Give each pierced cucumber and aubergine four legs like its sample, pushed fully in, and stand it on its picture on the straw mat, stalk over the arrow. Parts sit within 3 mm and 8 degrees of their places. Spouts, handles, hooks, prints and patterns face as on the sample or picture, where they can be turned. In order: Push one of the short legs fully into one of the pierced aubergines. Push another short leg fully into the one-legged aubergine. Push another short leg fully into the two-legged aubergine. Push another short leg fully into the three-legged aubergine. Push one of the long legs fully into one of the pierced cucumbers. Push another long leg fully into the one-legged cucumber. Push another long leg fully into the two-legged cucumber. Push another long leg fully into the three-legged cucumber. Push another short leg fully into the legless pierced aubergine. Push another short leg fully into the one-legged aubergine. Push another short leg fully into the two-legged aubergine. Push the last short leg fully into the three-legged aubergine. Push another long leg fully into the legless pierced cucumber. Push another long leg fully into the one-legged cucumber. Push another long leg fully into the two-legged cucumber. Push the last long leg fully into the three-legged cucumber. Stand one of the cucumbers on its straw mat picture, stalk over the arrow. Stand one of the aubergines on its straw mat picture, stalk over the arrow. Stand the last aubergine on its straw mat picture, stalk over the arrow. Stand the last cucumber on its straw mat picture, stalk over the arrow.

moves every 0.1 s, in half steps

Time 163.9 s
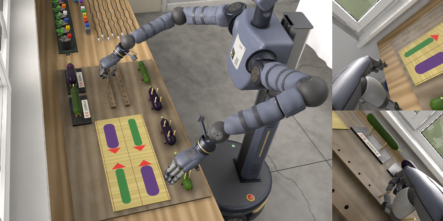C544 R446806625486599496418487445000t517537607i518557608m507544574r491540566l479539559e536743684 L536767448500600500594500534096t515512623i521394624m504394625r487393622l472396602e625674459

R501500498i501495500
Rt500502499i501495499
Rt500499498i500499498r500500499
Rt501500498m500500498r500500498l500500499
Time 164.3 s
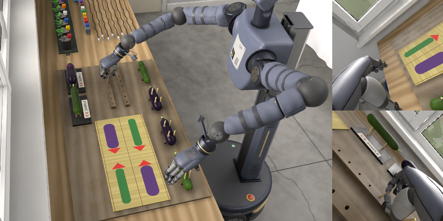C544 R446806624486599496418487445000t517536606i519554608m507544574r491540566l479539559e536743684 L536767448500600500594500534096t515512623i521394624m504394625r487393622l472396602e625674459

Ri500500499m500500497r500500497l500500498
Rt500502500i500498500
Rm500500498r499501498l501500498
hold
hold
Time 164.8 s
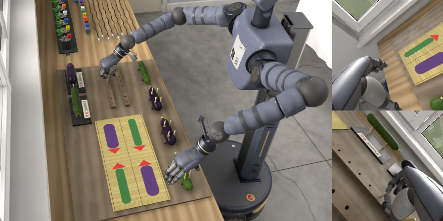C544 R446806624486599496418487445000t517537606i519554608m507544570r490541563l479540557e536743684 L536767448500600500594500534096t515512623i521394624m504394625r487393622l472396602e625674459

Rr500500499
Rt501501499m500500499
hold
hold
R502494501e498490504
